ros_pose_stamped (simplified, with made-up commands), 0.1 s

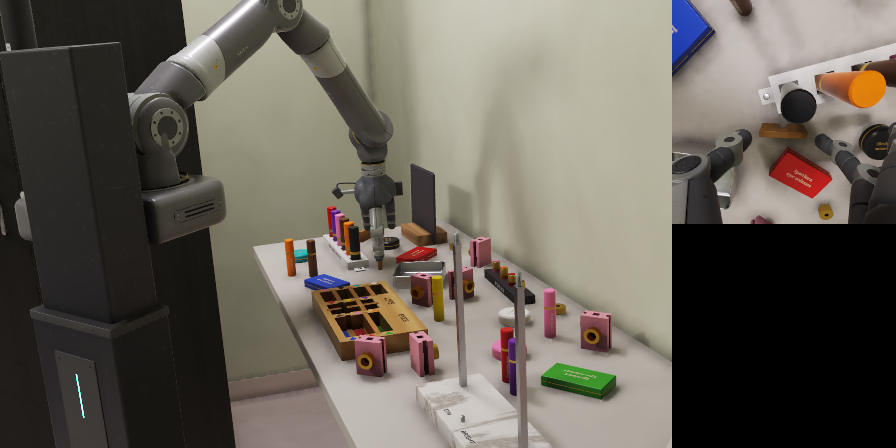R 662 -72 54, 2 1 -100, 84 54 2, 81, tips 0 -54 176, 30 125 157, 0 51 178, -30 125 156. Base. Camera -909 -1161 593, 77 59 -24, 59 -80 -8
pose: {position: {x: 0.6619, y: -0.0716, z: 0.0541}, orientation: {x: 0.481, y: 0.877, z: 0.010, w: 0.007}}
gripper: {position: 0.0813}
thumb: {thumb_x: 0.0000, thumb_y: -0.0537, thumb_z: 0.1758}
index: {index_x: 0.0303, index_y: 0.1246, index_z: 0.1568}
middle: {middle_x: 0.0000, middle_y: 0.0509, middle_z: 0.1782}
ring: {ring_x: -0.0303, ring_y: 0.1250, ring_z: 0.1564}
base: {forward: 0.0000, left: 0.0000, turn_left: 0.000}

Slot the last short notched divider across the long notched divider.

pose: {position: {x: 0.6608, y: -0.0709, z: 0.0401}, orientation: {x: 0.481, y: 0.877, z: 0.010, w: 0.008}}
gripper: {position: 0.0814}
thumb: {thumb_x: 0.0000, thumb_y: -0.0532, thumb_z: 0.1758}
index: {index_x: 0.0303, index_y: 0.1244, index_z: 0.1566}
middle: {middle_x: 0.0000, middle_y: 0.0513, middle_z: 0.1785}
ring: {ring_x: -0.0303, ring_y: 0.1248, ring_z: 0.1562}
base: {forward: 0.0001, left: 0.0000, turn_left: 0.000}
